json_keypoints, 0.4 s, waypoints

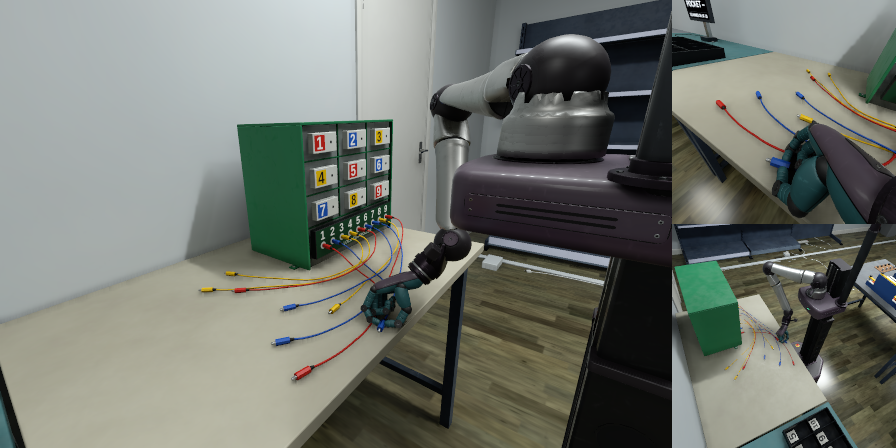R 295 77 -4, -11 50 -86, 96 27 4, 1, tips 19 35 105, 19 57 108, 7 44 64, -10 41 58, -21 40 52. Base. Camera -9 576 418, 61 -73 -31, -77 -63 -3
{"arm": {"points": [307.3, 16.2, 99.0, 284.7, 73.9, -4.2, 304.6, 79.4, -3.4], "thumb": [18.7, 34.7, 105.4], "index": [18.7, 56.7, 107.6], "middle": [6.5, 43.8, 64.1], "ring": [-9.8, 41.2, 57.9], "little": [-21.3, 40.3, 52.4]}, "base": [0.0, 0.0, 0.000]}

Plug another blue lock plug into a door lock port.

{"arm": {"points": [323.2, 15.7, 133.8, 300.9, 74.1, 30.9, 320.2, 79.3, 31.6], "thumb": [18.5, 37.6, 104.6], "index": [19.8, 51.6, 105.8], "middle": [6.5, 44.6, 62.8], "ring": [-9.8, 42.2, 55.9], "little": [-21.2, 41.0, 51.3]}, "base": [0.4, 0.0, 0.001]}
